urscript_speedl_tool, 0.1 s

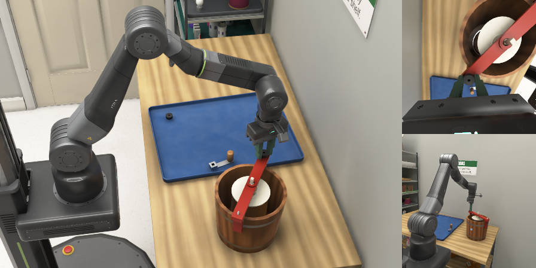R 194 1173 1089, 0 100 0, -90 0 -45, 26. Base. Camera 2204, 1 71 70, 100 -1 0

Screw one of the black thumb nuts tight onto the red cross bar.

speedl(in_tool([0.002, 0.000, 0.003, 0.00, 0.00, 2.26]), a=5)
rq_move(255)
set_base([0.000, 0.000, 0.00])
